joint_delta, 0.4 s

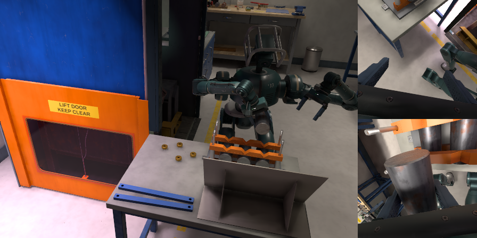R joints 110 26 -87 68 129 -88 54, 518 -51 936, -9 52 -85, -12 -85 -51, 62. L joints 74 72 -32 129 116 -94 -1, 333 218 905, 23 -47 -85, -90 -44 0, 110. Torso joints 140. Base. Camera 1736 -379 1621, -87 -5 -49, -7 100 3

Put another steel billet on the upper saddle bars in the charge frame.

R461420498335478500427490 L498505503504502503500500 T501 B500500500
